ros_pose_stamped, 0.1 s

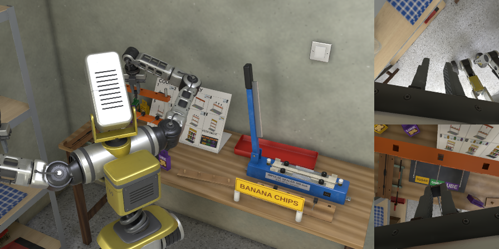R 489 -322 322, 20 -16 -97, -63 -78 0, 15. L 443 318 274, 12 -6 -99, -51 -86 0, 27. Base. Camera -1122 508 1294, 69 -48 -54, -57 -82 0
right_pose: {position: {x: 0.4890, y: -0.3224, z: 0.3219}, orientation: {x: 0.935, y: -0.330, z: 0.119, w: 0.041}}
right_gripper: {position: 0.0149}
left_pose: {position: {x: 0.4428, y: 0.3177, z: 0.2744}, orientation: {x: 0.963, y: -0.262, z: 0.065, w: 0.016}}
left_gripper: {position: 0.0272}
base: {forward: 0.0000, left: 0.0000, turn_left: 0.000}

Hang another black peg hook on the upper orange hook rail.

right_pose: {position: {x: 0.5028, y: -0.3402, z: 0.3499}, orientation: {x: 0.880, y: -0.457, z: 0.113, w: 0.058}}
right_gripper: {position: 0.0000}
left_pose: {position: {x: 0.4426, y: 0.3178, z: 0.2744}, orientation: {x: 0.963, y: -0.262, z: 0.065, w: 0.016}}
